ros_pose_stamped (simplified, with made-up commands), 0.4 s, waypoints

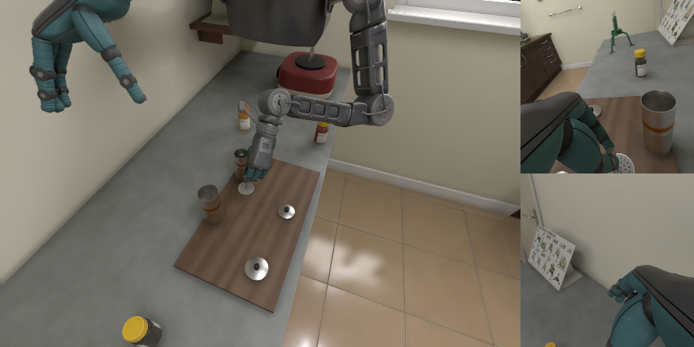R 698 -45 503, 39 25 -89, 41 -91 -7, 96, tips 15 -12 123, 21 106 124, 4 106 125, -13 107 122. L 479 74 146, 14 -32 -94, -92 -40 0, 0, tips 15 -36 125, 16 -58 126, 6 -44 67, -10 -40 59. Base. Camera 890 261 681, -62 -22 -76, -34 94 1
right_pose: {position: {x: 0.6982, y: -0.0453, z: 0.5029}, orientation: {x: -0.952, y: -0.195, z: -0.221, w: 0.084}}
right_gripper: {position: 0.0960}
right_thumb: {thumb_x: 0.0149, thumb_y: -0.0120, thumb_z: 0.1231}
right_index: {index_x: 0.0211, index_y: 0.1056, index_z: 0.1242}
right_middle: {middle_x: 0.0039, middle_y: 0.1063, middle_z: 0.1253}
right_ring: {ring_x: -0.0125, ring_y: 0.1067, ring_z: 0.1216}
left_pose: {position: {x: 0.4786, y: 0.0738, z: 0.1456}, orientation: {x: 0.823, y: -0.540, z: 0.147, w: 0.096}}
left_gripper: {position: 0.0000}
left_thumb: {thumb_x: 0.0149, thumb_y: -0.0361, thumb_z: 0.1246}
left_index: {index_x: 0.0164, index_y: -0.0579, index_z: 0.1257}
left_middle: {middle_x: 0.0063, middle_y: -0.0441, middle_z: 0.0673}
left_ring: {ring_x: -0.0098, ring_y: -0.0405, ring_z: 0.0588}
base: {forward: 0.0000, left: 0.0000, turn_left: 0.000}

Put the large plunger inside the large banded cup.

right_pose: {position: {x: 0.6982, y: -0.0455, z: 0.5028}, orientation: {x: -0.952, y: -0.195, z: -0.220, w: 0.084}}
left_pose: {position: {x: 0.5195, y: 0.0449, z: 0.2208}, orientation: {x: 0.812, y: -0.558, z: 0.142, w: 0.097}}
left_thumb: {thumb_x: 0.0159, thumb_y: -0.0454, thumb_z: 0.1216}
left_index: {index_x: 0.0177, index_y: -0.0485, index_z: 0.1225}
left_middle: {middle_x: 0.0063, middle_y: -0.0440, middle_z: 0.0647}
left_ring: {ring_x: -0.0098, ring_y: -0.0414, ring_z: 0.0571}
base: {forward: 0.0001, left: 0.0000, turn_left: 0.000}
